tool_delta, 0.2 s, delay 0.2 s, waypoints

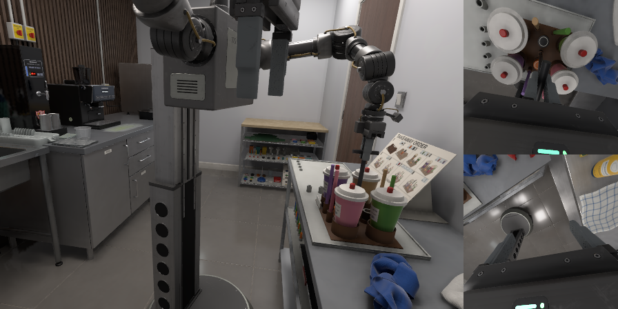R 40 2 321, 0 100 0, -40 0 -92, 110. L 456 212 814, 0 100 0, -14 0 -99, 13. Base. Camera 463, 1 27 96, 100 -5 0

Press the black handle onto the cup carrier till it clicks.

R499501500 L500500508500500500487 B500500501
